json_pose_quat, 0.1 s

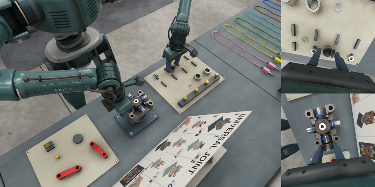R 476 -60 126, 1 12 -99, 100 0 1, 33. L 379 299 35, 0 0 -100, -1 -100 0, 45. Base. Camera 761 -211 716, -43 35 -83, 62 78 1
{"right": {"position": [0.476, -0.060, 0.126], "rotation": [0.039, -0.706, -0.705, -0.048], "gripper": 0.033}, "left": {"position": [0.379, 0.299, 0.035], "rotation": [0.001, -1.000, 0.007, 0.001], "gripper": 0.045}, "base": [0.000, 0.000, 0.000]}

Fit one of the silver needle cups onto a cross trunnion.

{"right": {"position": [0.476, -0.059, 0.125], "rotation": [0.039, -0.703, -0.708, -0.047], "gripper": 0.028}, "left": {"position": [0.379, 0.299, 0.029], "rotation": [0.000, -1.000, 0.007, -0.001]}}
